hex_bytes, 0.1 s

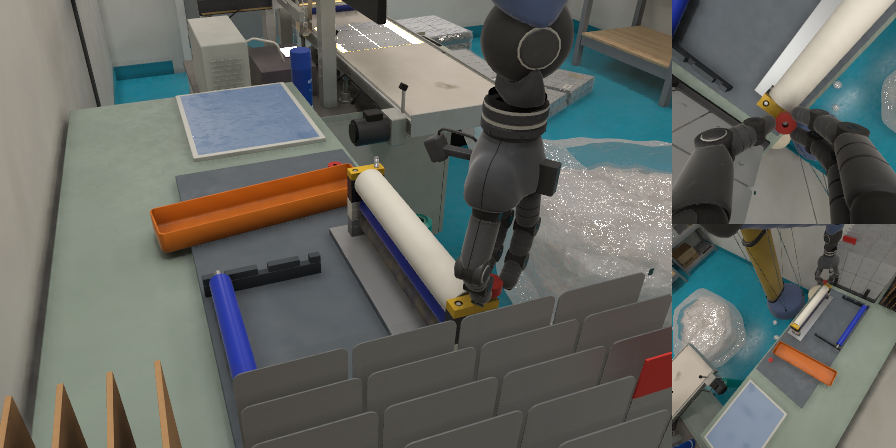R 162 410 522, 0 100 0, 58 0 82, 18, tips 0 -22 176, 15 19 178, -15 19 177. Base. Camera 1442, -1 54 84, 100 2 0

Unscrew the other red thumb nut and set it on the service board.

7F98007FD8007FE59AF9E800800800800800800800800800800800800
